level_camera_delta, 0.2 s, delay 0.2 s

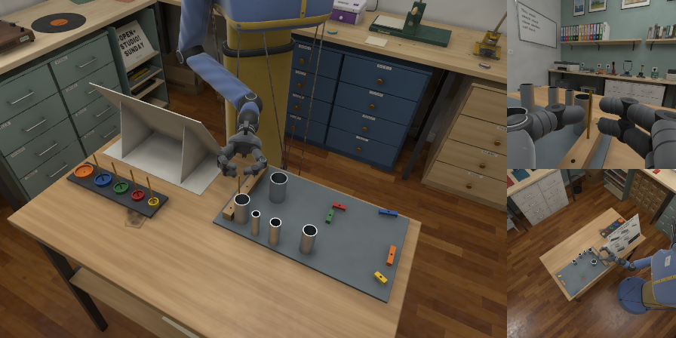R -22 743 751, -9 0 -100, -100 0 9, 17, tips 0 -20 159, 15 19 160, -15 19 160. Base. Camera 853, 2 70 72, 100 -3 0

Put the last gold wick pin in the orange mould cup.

R499500476500500500499i500500500m500500500 B500500500
